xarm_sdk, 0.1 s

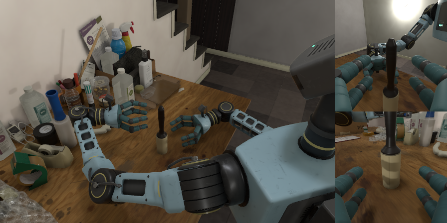R 475 155 966, -18 97 -16, 98 18 0, 79, tips 19 -47 131, 19 47 131, -19 47 131, -19 -47 131. L 472 291 1092, -18 -98 -3, -98 18 0, 57, tips 19 37 131, 19 -37 131, -19 -37 131, -19 36 131. Camera -204 383 1655, 75 -20 -63, -26 -97 0
right.set_servo_cartesian([474.7, 155.3, 966.2, 179.7, -80.6, 100.6])
right.set_gripper_position(598)
right.move_thumb(18.6, -47.5, 131.2)
right.move_index(18.6, 47.3, 131.0)
right.move_middle(-18.6, 47.3, 131.0)
right.move_ring(-18.6, -47.3, 131.0)
left.set_servo_cartesian([472.1, 291.3, 1092.0, 176.8, -88.5, -97.0])
left.set_gripper_position(434)
left.move_thumb(18.6, 36.7, 130.9)
left.move_index(18.6, -36.6, 131.0)
left.move_middle(-18.6, -36.6, 131.0)
left.move_ring(-18.6, 36.5, 130.9)

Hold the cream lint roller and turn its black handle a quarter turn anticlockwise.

right.set_servo_cartesian([474.1, 156.9, 966.4, 179.5, -80.7, 100.8])
right.set_gripper_position(573)
right.move_thumb(18.6, -44.5, 131.2)
right.move_index(18.6, 44.3, 131.1)
right.move_middle(-18.6, 44.3, 131.0)
right.move_ring(-18.6, -44.3, 131.0)
left.set_servo_cartesian([471.4, 289.7, 1091.7, 175.2, -88.5, -95.4])
left.set_gripper_position(409)
left.move_thumb(18.6, 33.7, 131.0)
left.move_index(18.6, -33.6, 131.0)
left.move_middle(-18.6, -33.6, 131.0)
left.move_ring(-18.6, 33.5, 130.9)
